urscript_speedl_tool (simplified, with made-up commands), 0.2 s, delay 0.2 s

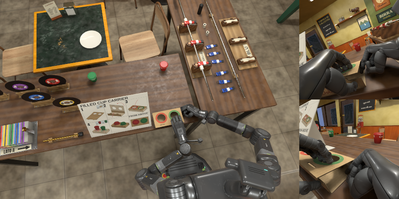R 227 1347 408, -75 65 -13, -46 -37 81, 0, tips 21 44 80, 16 54 126, 6 43 75, -10 40 66, -22 39 60. L 213 1310 347, 3 74 67, 34 62 -71, 36, tips 15 -20 124, 21 -71 125, 4 -72 125, -13 -73 122, -28 -75 109. Base. Camera 1357, 1 93 36, 100 -1 0

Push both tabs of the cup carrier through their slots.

right: speedl(in_tool([0.000, 0.000, 0.000, 0.00, 0.00, 0.00]), a=5)
right: rq_move(255)
right: set_thumb([0.000, 0.000, 0.000])
right: set_index([0.006, -0.015, -0.005])
right: set_middle([0.000, 0.000, 0.000])
right: set_ring([0.000, 0.000, 0.000])
right: set_little([0.000, 0.000, 0.000])
left: speedl(in_tool([-0.002, -0.004, 0.009, 0.10, 0.00, 0.00]), a=5)
left: rq_move(162)
left: set_thumb([-0.001, -0.005, 0.001])
left: set_index([0.000, 0.000, 0.000])
left: set_middle([0.000, 0.000, 0.000])
left: set_ring([0.000, 0.000, 0.000])
left: set_little([0.000, 0.000, 0.000])
set_base([0.000, 0.000, 0.00])
